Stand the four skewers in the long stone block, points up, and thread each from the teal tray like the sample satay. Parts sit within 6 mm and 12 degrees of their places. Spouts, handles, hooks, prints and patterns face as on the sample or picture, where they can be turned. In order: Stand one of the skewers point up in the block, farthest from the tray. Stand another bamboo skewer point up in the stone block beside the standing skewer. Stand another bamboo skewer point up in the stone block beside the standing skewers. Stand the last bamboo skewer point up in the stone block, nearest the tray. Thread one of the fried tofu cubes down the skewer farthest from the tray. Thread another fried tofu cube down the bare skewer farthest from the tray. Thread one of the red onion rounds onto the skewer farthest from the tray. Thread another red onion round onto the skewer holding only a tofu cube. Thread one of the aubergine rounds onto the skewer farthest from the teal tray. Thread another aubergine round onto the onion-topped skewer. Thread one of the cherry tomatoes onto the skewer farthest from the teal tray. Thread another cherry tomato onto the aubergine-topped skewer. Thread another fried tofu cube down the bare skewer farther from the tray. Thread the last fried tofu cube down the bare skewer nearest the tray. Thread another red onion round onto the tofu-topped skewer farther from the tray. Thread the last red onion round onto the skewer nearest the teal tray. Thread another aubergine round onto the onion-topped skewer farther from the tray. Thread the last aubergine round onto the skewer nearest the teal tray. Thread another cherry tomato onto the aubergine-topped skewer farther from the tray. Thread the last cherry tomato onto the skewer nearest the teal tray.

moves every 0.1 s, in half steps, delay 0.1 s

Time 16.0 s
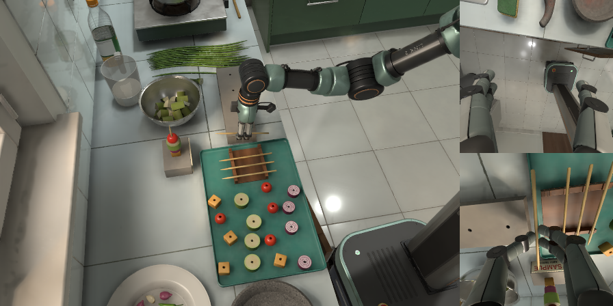C556 R502733430484599499507501400002t500491645i512510647m488510647e589691441 L589685256500600500476500597126t500575645i512426647m488426647e651577246

R498474558499514534500
R498476558499516534500
R498478558502516533500
R500478558504514534500
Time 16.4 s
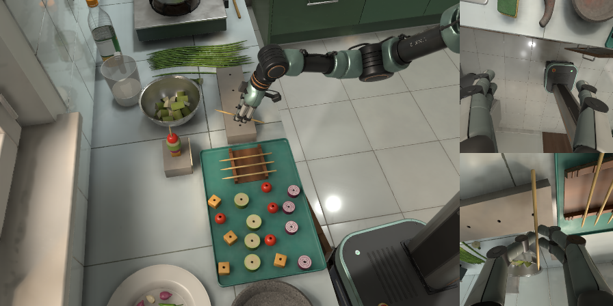C556 R501728443459591502495500400002t500491645i512510647m488510647e601691458 L589685256500600500476500597126t500575645i512426647m488426647e651577246

R500480558504514534500
R498482558504516534500
R498484558506516535500
R498484559507516535500
